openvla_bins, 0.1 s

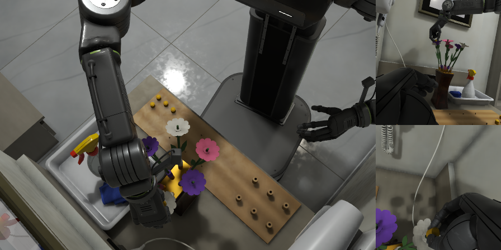R -54 160 814, 8 4 100, 21 98 -5, 8, tips 14 32 103, 19 53 104, 4 52 102, -8 34 56, -18 33 50. L 317 -19 1055, -79 -10 60, 55 -56 62, 81, tips 13 11 103, 17 -89 104, 3 -90 106, -11 -90 102, -24 -88 86. Base. Camera 1912, -6 -38 -92

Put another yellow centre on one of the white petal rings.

128 128 128 128 128 128 0 128 128 128 128 128 128 128 128 128 128 128 128 128 128 128 128 128 128 128 128 128 255 128 128 128 128 128 128 128 128 128 128 128 128 128 128 128 128 128 128
